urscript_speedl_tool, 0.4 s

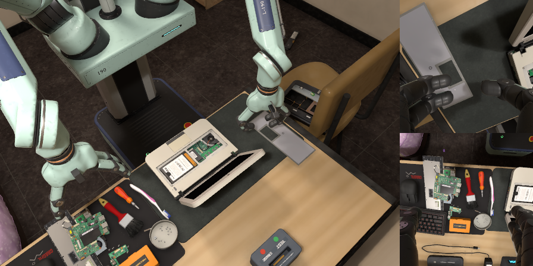R -323 723 342, 0 100 0, 77 0 64, 152, tips 0 -92 177, 15 90 178, -15 90 178. L 131 897 639, -4 100 -1, -95 -4 -31, 44, tips 0 34 159, 15 -32 160, -15 -33 160. Camera 958, -6 82 57, 100 8 0

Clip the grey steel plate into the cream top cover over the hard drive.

speedl(in_tool([0.000, 0.000, 0.000, 0.00, 0.00, 0.00]), a=5) # right
rq_move(0) # right
set_thumb([0.000, 0.000, 0.000]) # right
set_index([0.000, 0.000, 0.000]) # right
set_middle([0.000, 0.000, 0.000]) # right
speedl(in_tool([0.001, -0.157, 0.028, 0.08, 0.01, -0.77]), a=5) # left
rq_move(181) # left
set_thumb([0.000, 0.000, 0.000]) # left
set_index([0.000, 0.000, 0.000]) # left
set_middle([0.000, 0.000, 0.000]) # left
